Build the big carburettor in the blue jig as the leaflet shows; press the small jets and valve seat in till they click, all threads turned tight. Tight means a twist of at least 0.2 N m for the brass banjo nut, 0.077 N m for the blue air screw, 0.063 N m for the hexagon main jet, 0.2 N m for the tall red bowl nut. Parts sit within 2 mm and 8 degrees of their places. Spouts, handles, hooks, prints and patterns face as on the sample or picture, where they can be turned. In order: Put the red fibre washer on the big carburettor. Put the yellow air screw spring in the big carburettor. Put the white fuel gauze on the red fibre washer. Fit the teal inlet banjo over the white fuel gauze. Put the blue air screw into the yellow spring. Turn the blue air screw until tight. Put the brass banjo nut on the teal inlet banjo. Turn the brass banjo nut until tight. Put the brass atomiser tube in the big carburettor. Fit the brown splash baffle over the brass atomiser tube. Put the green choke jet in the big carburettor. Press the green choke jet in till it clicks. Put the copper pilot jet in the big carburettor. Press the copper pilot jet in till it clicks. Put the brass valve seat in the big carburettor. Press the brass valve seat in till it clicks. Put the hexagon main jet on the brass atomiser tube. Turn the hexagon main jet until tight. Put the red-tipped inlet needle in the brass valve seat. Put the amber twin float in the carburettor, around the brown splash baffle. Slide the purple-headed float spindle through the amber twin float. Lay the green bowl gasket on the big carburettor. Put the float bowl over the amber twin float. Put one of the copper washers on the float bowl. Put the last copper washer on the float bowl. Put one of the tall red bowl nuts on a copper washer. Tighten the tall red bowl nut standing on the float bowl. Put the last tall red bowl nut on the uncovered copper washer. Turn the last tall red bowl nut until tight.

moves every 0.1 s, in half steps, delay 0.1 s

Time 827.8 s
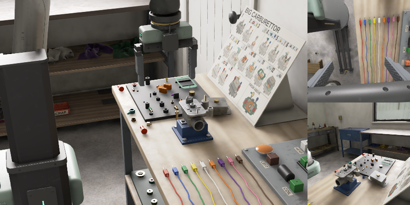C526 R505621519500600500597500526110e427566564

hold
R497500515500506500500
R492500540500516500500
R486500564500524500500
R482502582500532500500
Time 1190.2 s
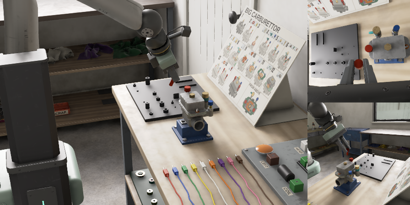C526 R514657609532586539531530410018e416565569

R536474445493476474500
R538478444493476474500
R538484444495474473500
R537498446495474473500
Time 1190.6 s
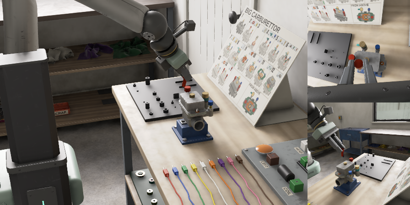C526 R522652596541581542552518416018e416565567

R535518450493474474500
R524538465494476476500
R513548482496480480500
R503540494496488488500
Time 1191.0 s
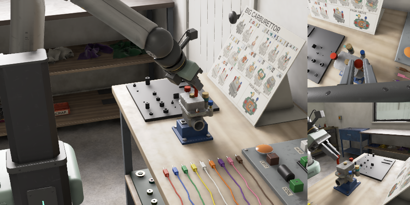C526 R528657587547574548569504427018e423566566

R499530498
R498520501e511502492
R501514502
hold
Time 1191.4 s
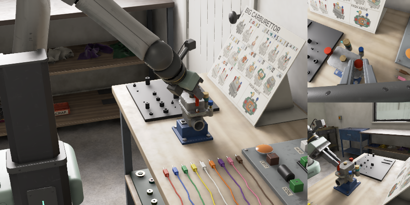C526 R529663587548573548571500430018e428567565

R499502503
hold
hold
R500504500
R500508500
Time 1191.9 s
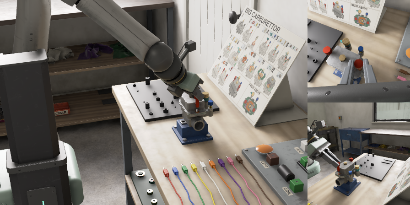C526 R529664587548573549571500430018e428567565

R500508500
R500506500
R500506500
R500506500
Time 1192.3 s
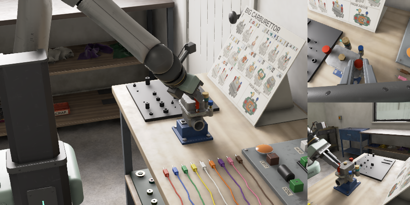C526 R529665587548573549571500430018e429567565

R500506500
R500506500
hold
hold
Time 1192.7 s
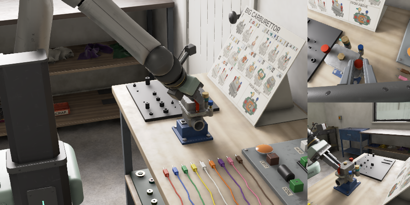C526 R529667587547573549571500430018e430567564

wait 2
R500500500
hold
R500500500500500500510
R500500500500500500509
R500498500
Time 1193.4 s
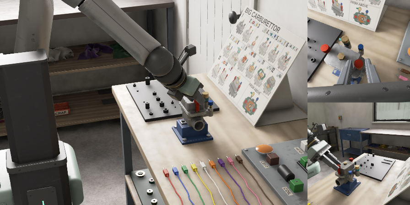C526 R529667587547573549571501430027e430567564

hold
hold
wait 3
R500494500497498504500
R499490498493498508500
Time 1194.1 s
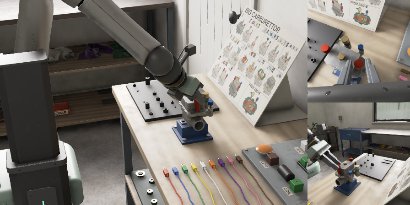C526 R529667587547573549571501430027e430567564

R497494499485500515500
R498500501479500520500
R501502502475500522500
R499504498475500525500
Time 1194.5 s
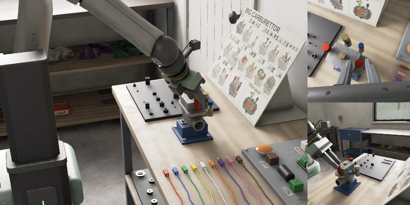C526 R528665587539582541572501430027e430567566

R499502498475500525500
R501502497474500523500
R499504498474500523500
R499504498475502525500
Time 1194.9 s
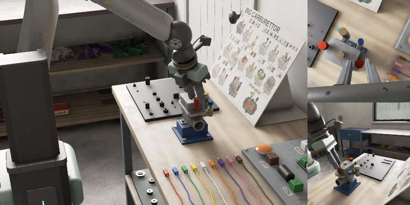C526 R528666587523594524572500430027e435568568

R500504500476500524500
R500504500475500522500
R499506498482500517500
R500508500488500511500
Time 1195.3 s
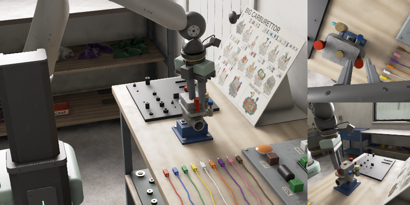C526 R528667586505600505571500430027e443571572

R499506498494500506500
hold
hold
hold
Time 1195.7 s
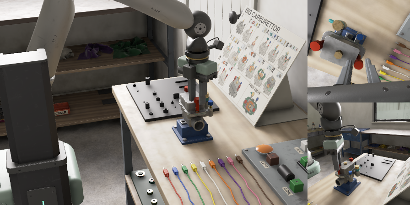C526 R528668586500600500571500430027e446572574

R501500502500458500500
R500500500500416500500
R500500500501400502500
R500500500500398500500
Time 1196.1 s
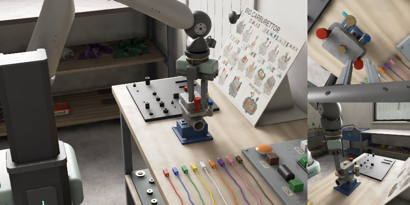C526 R528668586500600500593500464027e446572573

R500500500500400500500e502502483
R500500500500400500500
R500500500500398500500
R500500500500398500500
